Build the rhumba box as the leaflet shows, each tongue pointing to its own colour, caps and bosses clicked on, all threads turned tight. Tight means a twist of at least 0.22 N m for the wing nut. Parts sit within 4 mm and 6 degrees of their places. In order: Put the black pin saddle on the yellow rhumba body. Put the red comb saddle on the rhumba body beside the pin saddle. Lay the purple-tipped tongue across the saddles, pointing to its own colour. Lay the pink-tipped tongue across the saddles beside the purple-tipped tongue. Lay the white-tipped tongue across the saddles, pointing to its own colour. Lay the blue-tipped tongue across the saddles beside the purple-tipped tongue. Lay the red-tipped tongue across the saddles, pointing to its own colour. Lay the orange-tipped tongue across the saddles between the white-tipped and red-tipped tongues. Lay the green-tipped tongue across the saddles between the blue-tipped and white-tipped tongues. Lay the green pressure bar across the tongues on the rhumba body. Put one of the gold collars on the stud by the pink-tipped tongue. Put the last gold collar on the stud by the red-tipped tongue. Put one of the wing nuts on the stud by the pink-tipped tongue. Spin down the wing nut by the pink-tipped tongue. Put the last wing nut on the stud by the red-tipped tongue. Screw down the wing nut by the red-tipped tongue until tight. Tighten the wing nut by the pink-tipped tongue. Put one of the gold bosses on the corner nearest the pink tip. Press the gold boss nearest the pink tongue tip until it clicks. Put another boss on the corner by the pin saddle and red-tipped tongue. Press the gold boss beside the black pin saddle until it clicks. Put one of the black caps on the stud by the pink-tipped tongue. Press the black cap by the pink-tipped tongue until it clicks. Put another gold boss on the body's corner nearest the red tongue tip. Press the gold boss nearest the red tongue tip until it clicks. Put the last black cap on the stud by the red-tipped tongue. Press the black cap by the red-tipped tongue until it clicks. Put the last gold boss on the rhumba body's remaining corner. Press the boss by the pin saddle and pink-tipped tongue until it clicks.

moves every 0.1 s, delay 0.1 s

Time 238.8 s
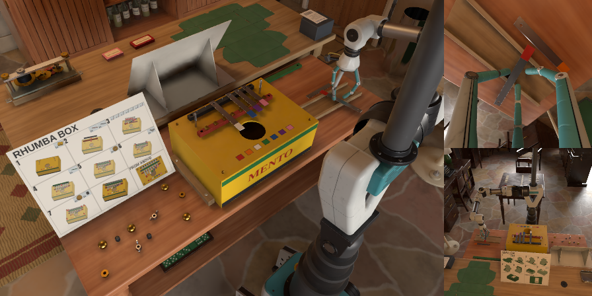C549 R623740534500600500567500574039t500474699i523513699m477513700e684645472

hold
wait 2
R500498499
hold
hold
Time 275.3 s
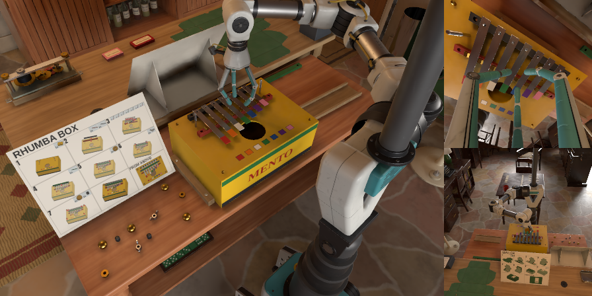C549 R514695478501600499580500560043t500477700i520512700m467517702e598636499

R525465548501508501500m512495498e531484502
R531484558501509501500
R533500563501510500500
R534510565502511501500
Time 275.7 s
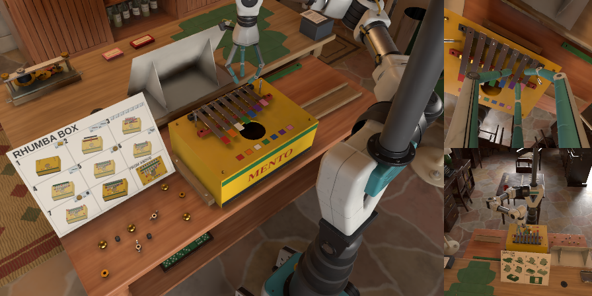C549 R519685490500600499584501554034t500477700i520512700m479512700e606630500

R534515565502511501500
R534516565502511501500
R534517565502511501500
R534517566502511501500
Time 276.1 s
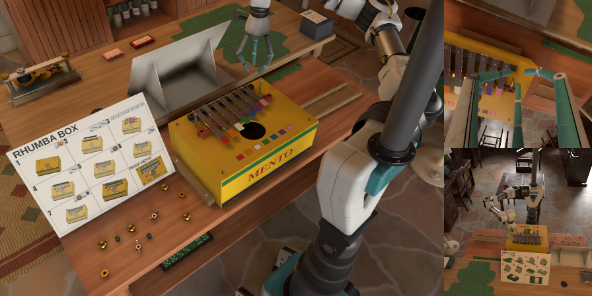C549 R531690513498600501590501543034t500477700i520512700m480511700e618633501

R534518566502510501500
R535517566503510501500
R534517565503511501500
R534517565503511501500
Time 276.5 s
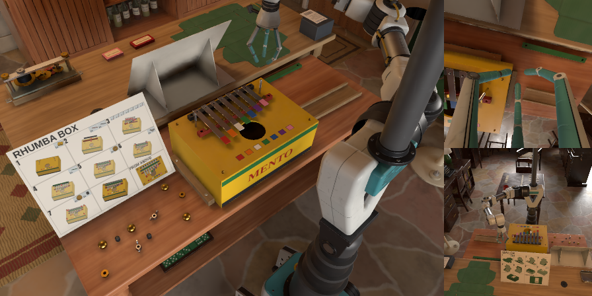C549 R542696535497600502595502532034t500477700i520512700m480511700e625636500

R533519564502511502500
R533523563502510502500
R532530560502510502500
R529539554502509501500
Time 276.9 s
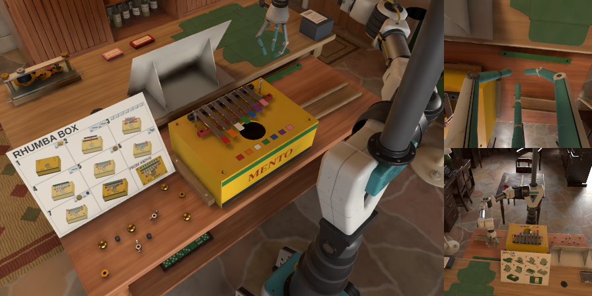C549 R552703555496600504598503521034t500477700i520512700m480511700e627639500

R524550546502508501500
R519560535502506500500
R514563524502504500500e490525500
R508561514
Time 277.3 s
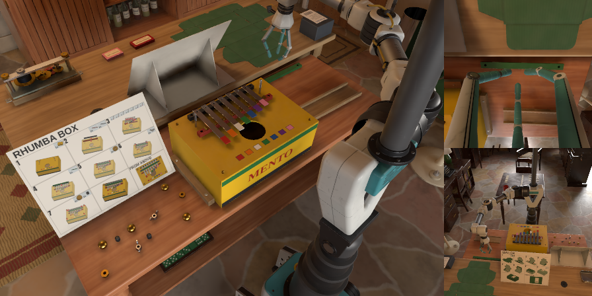C549 R558716569495600505599504513034t500477700i520512700m480511700e625645501

R505551506
R502537501
R501523499
R500512498
